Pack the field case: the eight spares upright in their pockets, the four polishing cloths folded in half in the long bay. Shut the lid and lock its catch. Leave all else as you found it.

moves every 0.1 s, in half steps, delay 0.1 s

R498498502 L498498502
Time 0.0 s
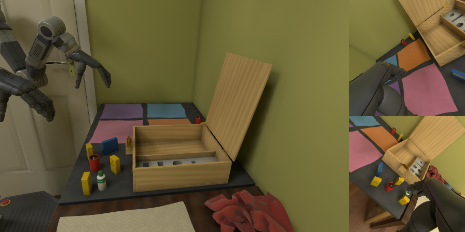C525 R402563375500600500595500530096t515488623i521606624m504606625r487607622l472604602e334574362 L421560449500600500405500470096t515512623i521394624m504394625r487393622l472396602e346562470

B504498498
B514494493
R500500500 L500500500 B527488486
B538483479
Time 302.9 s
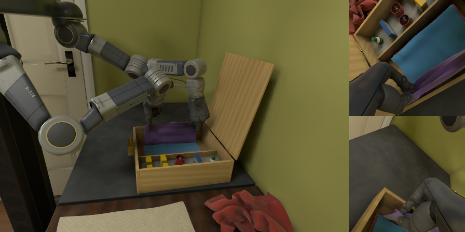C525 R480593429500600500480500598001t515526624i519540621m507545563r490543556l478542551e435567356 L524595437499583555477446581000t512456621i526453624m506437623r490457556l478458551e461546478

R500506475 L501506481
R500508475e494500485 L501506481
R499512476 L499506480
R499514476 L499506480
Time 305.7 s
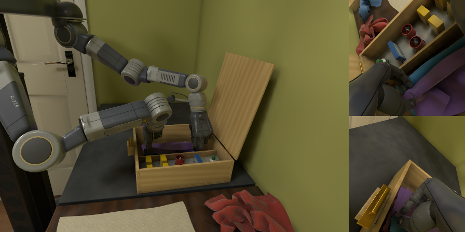C525 R481608411500600500480500598001t515526624i519540621m507545563r490543556l478542551e425572349 L526606418500596530479471593018t515470624i524436625m506438625r490460565l478461557e459549469

L501502497475500500500t500499500
L498500496476500501500
L498492496479500502500l501500501
L499482498485502501500e502496512
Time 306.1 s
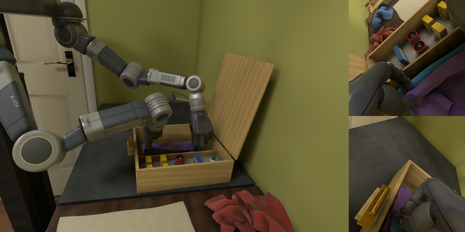C525 R481608411500600500480500598001t515526624i519540621m507545563r490543556l478542551e425572349 L526607416500599511479489597017t515469624i523438625m506438625r490460566l478461559e457554473

L498474501489500501500
L497470504494500501500
L494470505496500500500
L495470512
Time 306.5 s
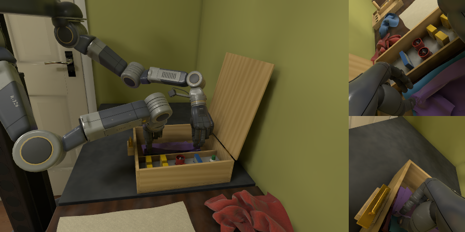C525 R481608411500600500480500598001t515526624i519540621m507545563r490543556l478542551e425572349 L526601416499600504480496598017t515469624i523438625m506438625r490460566l479461559e457554476

L494474514
L495478512
L495484507
L496490505
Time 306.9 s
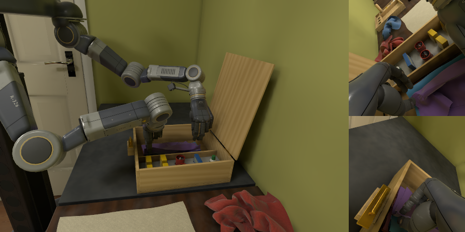C525 R481608411500600500480500598001t515526624i519540621m507545563r490543556l478542551e425572349 L525596419499600503480497598017t515469624i523438625m506438625r490460566l479461559e456554479

L496496502
hold
hold
R499498494i501495497m500500501r500500501 L496500502502500499500
R500498487t501510498i499506501m500499505r500499502l500500502 L494500505505500497500
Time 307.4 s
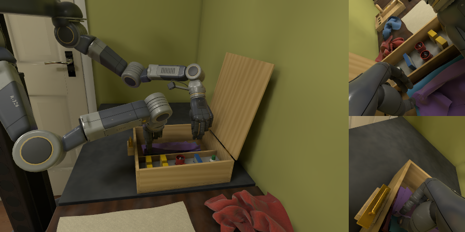C525 R481608411500600500480500598001t515526624i519540621m507545563r490543556l478542551e425572349 L525596419499600503480496598017t515469624i523438625m506438625r490460566l479461559e456554479

R501494481t500506500i497519504m500501507r500499505l501497505 L490502512510500497500
R502490478t501504501i497522504m500499509r500498505l501496506 L490502514513500495500
R504482482t501501501i497520503m500499508r500499504l501498506 L490502514513500495500
R503476489i499509501m500498504 L487502514513500495500
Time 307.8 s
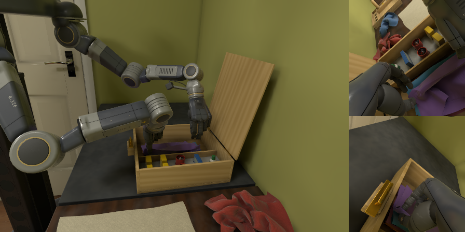C525 R482607407500600500480500598003t515531624i516555625m507545569r490542560l479539555e425572348 L524596421502599510479490597017t515469624i523438625m506438625r490460566l479461559e456555481

R500472496m500500502r500500502l500501503 L488504515513498495500
R499472503i500499500r500500502 L490506514512498496500
R502478512r500500502l500500501 L491506514510500497500
R503488523r500500502 L491506514510500497500
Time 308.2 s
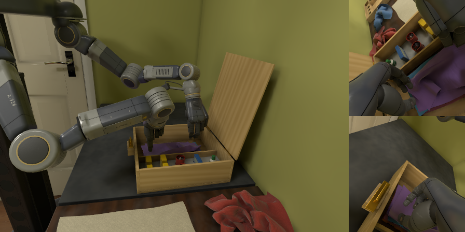C525 R483601406500600500480500598008t515531625i515564626m507544574r490541563l479539560e426570347 L522597425505598520478482596017t515469624i523438625m506438625r490460566l479461559e455557483

R501496529 L492508515510498497500
R501498529r500499501e515490508 L491508514510498497500
R500504525r500499501 L491508514510500497500
R499512523 L491506514510500497500
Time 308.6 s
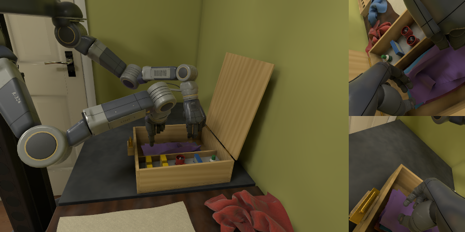C525 R484600411500600500480500598007t515531625i515563626m507544574r490541565l478539560e429569349 L521599428507596527477475594017t515469624i523438625m506438625r490460566l479461559e454558484

R498520522 L492506515510498497500
R499520519 L491506514510498497500
R497516515 L492506511508500498500
R497510511 L495504507506500499500
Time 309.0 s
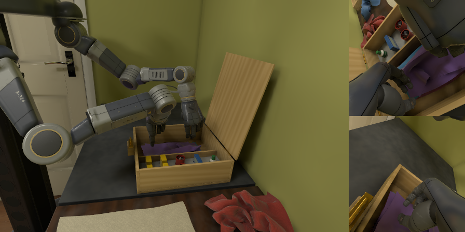C525 R484604416500600500480500598007t515531625i515563626m507544574r490540566l478539560e430569351 L520601431508594534475469592017t515469624i523438625m506438625r490460566l479461559e453559485

R498504505
hold
hold
hold
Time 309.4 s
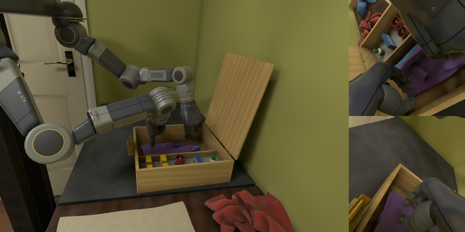C525 R484605417500600500480500598007t515531625i515563626m507544574r490540566l478539560e430569352 L519602432509593537475466591017t515469624i523438625m506438625r490460566l479461559e453559485

R496508500 L498510501
R496516500 L501520502
R496518500 L503524501
R496516500 L503522501
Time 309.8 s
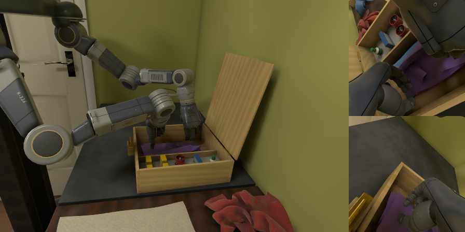C525 R483607417500600500480500598007t515531625i515563626m507544574r490540566l478539560e429570352 L520605432509593537475466591017t515469624i523438625m506438625r490460566l479461559e452560485

R497510499 L501514502
hold
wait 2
R498502501 L498500501
R498504501 L498504501
